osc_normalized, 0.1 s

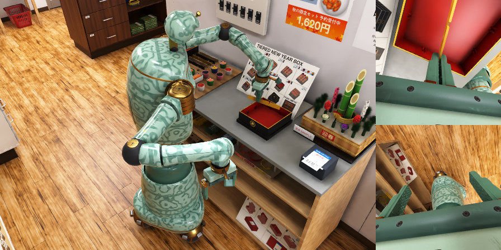R 165 -548 158, 1 0 -100, -94 -34 -1, 110. L 519 19 122, -1 1 -100, -70 -71 1, 2. Base. Camera -39 -1273 1112, 10 76 -65, 99 -16 -4

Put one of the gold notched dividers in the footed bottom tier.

[0.000, 0.000, 0.000, 0.000, 0.000, 0.000, -1.00, 0.004, -0.005, 0.001, 0.000, 0.000, 0.000, 1.00, 0.000, 0.000, 0.000]
